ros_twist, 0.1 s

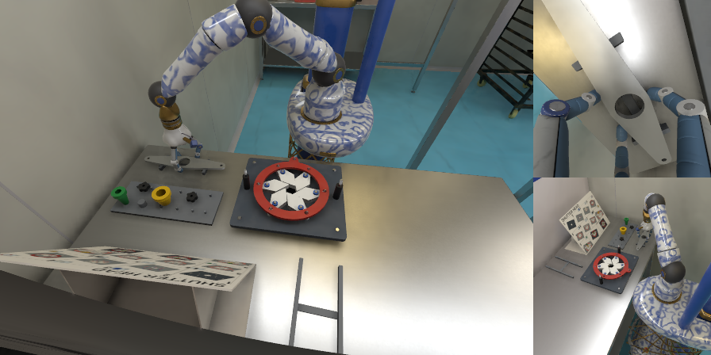R 331 -469 22, 0 1 -100, 51 -86 0, 69, tips 0 -40 147, 41 24 147, -35 19 147. Base. Camera 920 -62 620, -67 -12 -73, -17 99 -1

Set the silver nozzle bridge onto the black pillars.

twist: {linear: {x: 0.000, y: 0.000, z: 0.000}, angular: {x: 0.00, y: 0.00, z: 0.00}}
gripper: {position: 0.035}
thumb: {thumb_x: 0.000, thumb_y: 0.084, thumb_z: -0.024}
index: {index_x: -0.118, index_y: -0.066, index_z: -0.045}
middle: {middle_x: 0.105, middle_y: -0.057, middle_z: -0.035}
cmd_vel: {linear: {x: 0.000, y: 0.000}, angular: {z: 0.00}}
